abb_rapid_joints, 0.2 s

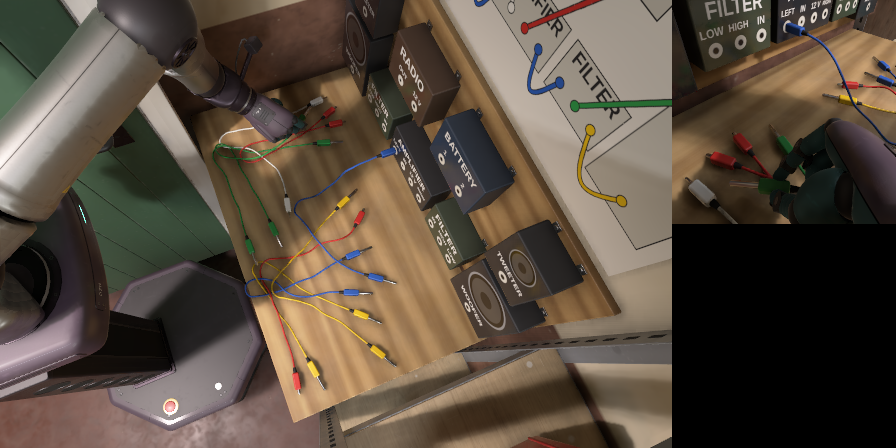R joints -28 77 22 85 78 -62 16, 550 270 39, 48 22 -85, 40 -91 -1, 0, tips 14 41 124, 18 62 126, 6 45 63, -10 42 56, -22 42 51. Torso joints 840. Base. Camera 404 -233 892, 15 27 -95, 92 -38 4
MoveAbsJ [-27.6,76.7,22.2,85.3,78.2,-61.7,16.1], vmax, fine, tool0;
g_MoveTo 0.0;
Set_thumb [13.5,40.6,123.8];
Set_index [18.4,62.1,125.5];
Set_middle [6.4,44.5,62.7];
Set_ring [-9.6,41.8,56.4];
Set_little [-21.8,41.5,51.2];
Set_torso [839.6];
Set_base [0.0,0.0,0.0];

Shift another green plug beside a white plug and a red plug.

MoveAbsJ [-27.4,75.9,22.5,85.3,78.6,-61.6,15.0], vmax, fine, tool0;
Set_thumb [17.8,60.6,115.3];
Set_index [19.5,40.9,117.4];
Set_middle [6.5,44.6,62.7];
Set_ring [-10.6,42.7,55.5];
Set_little [-21.5,41.6,51.0];
